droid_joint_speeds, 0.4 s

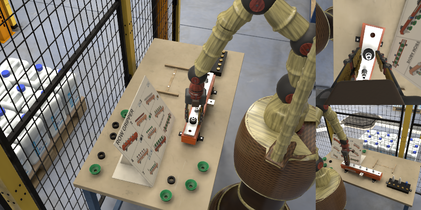R joints -19 3 42 115 0 19 -104, 392 128 935, 1 0 -100, 83 56 1, 43. Torso joints 303. Base. Camera -142 1054 2136, 44 -54 -72, -79 -61 -2

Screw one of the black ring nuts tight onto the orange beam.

[0.00, -0.01, 0.01, 0.00, -0.02, -0.01, -1.89, 0.67, 0.000, 0.000, 0.000, 0.000]
